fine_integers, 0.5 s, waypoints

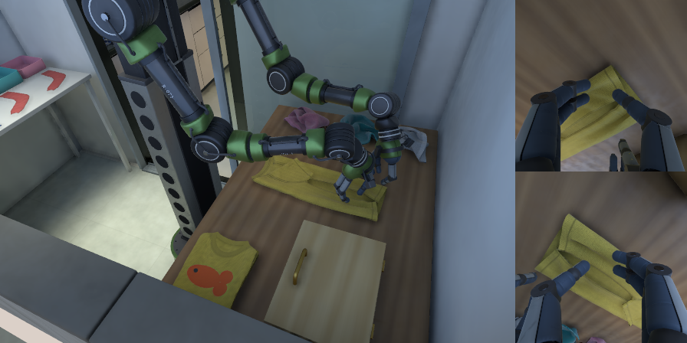R 599 -42 81, -1 1 -100, -69 -72 0, 32, tips 0 -25 145, 12 24 147, -12 24 146. L 652 81 70, -4 2 -100, 70 -71 -4, 31, tips 0 25 145, 12 -23 146, -12 -24 146. Base. Camera 704 -719 813, -39 61 -69, 87 48 -7
59884,-4153,8102,-29136,11661,129,3217,0,-2509,14542,1152,2419,14660,-1151,2417,14640,65160,8103,6964,-28774,-11735,374,3135,0,2493,14513,1152,-2311,14622,-1151,-2394,14638,0,0,0

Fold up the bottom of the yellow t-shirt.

64917,-3999,5550,-28186,14495,304,3207,0,-2643,14547,1151,2317,14660,-1151,2315,14640,66087,7777,4920,-27556,-14150,379,2974,0,2290,14463,1152,-2357,14571,-1151,-2188,14587,-25,5,1
